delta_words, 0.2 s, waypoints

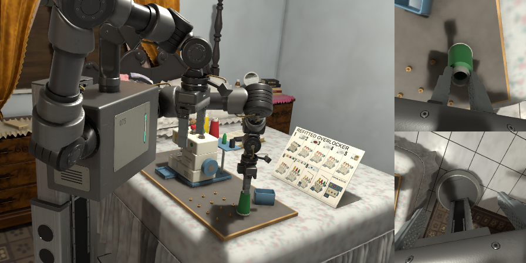R 7 307 922, 0 100 0, -34 0 -94, 110. L 254 714 1474, 0 100 0, 8 0 -100, 25. Base. Camera 1529, 2 30 95, 100 -7 0

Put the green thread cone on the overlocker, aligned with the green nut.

R right 0 tipaway 0 L left 3 up 82 away 16 tipaway 0 close 25 B500500500
